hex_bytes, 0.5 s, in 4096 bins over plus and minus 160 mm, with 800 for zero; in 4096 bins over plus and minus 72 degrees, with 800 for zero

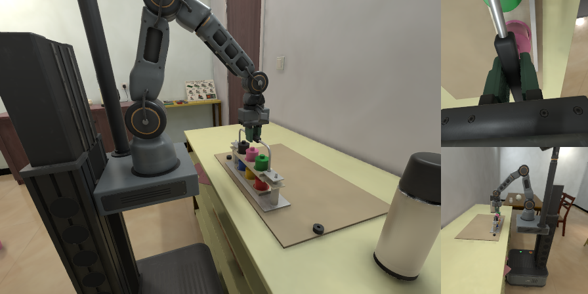R 108 236 670, 0 100 0, -95 0 -31, 17. Base. Camera 1181, -1 37 93, 100 4 0

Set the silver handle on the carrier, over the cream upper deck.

7FF80081F800800800AE3800800800
